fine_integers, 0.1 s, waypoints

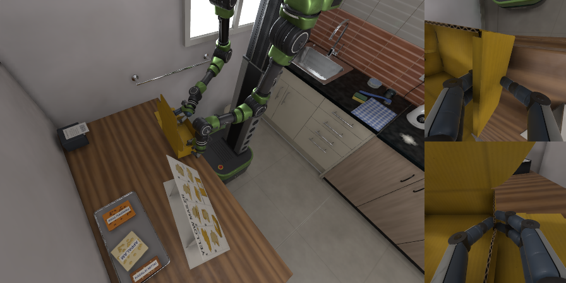R 491 -65 899, 95 1 -31, 0 -100 -2, 0, tips 0 -8 144, 12 6 146, -12 6 146. L 498 169 887, 12 -46 -88, 7 89 -45, 14, tips 0 16 142, 12 -15 145, -12 -16 146. Base. Camera 831 674 1834, -40 -42 -81, -81 57 11
49135,-6519,89924,-25318,165,-18290,0,0,-778,14434,1151,648,14577,-1152,604,14604,49790,16893,88653,561,29284,-7045,1430,0,1600,14247,1151,-1467,14522,-1152,-1613,14589,0,0,0

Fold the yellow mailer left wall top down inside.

49170,-6512,89907,-25433,133,-18221,24,0,1312,13239,1151,-1343,13489,-1152,-998,13759,49770,16893,88753,526,29173,-7504,1,0,-68,13557,1151,-154,13930,-1152,100,13826,12,-12,-1
